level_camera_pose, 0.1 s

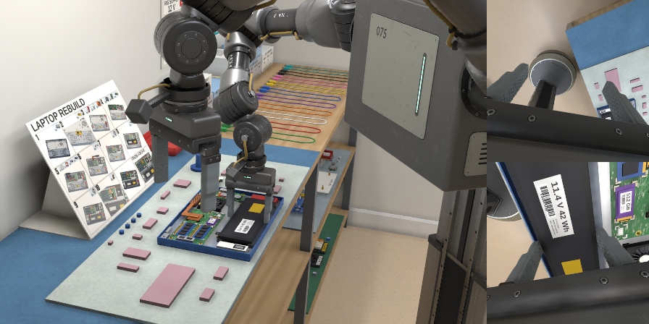R 44 722 1471, 0 100 0, -96 0 29, 79. L -68 395 881, 0 100 0, -62 0 79, 110. Base. Camera 766, 2 37 93, 100 -4 0
R511681618500600500404500529079 L483599470500600500438500579110 B500500500

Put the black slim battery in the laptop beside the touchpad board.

R511681618500600500404500529070
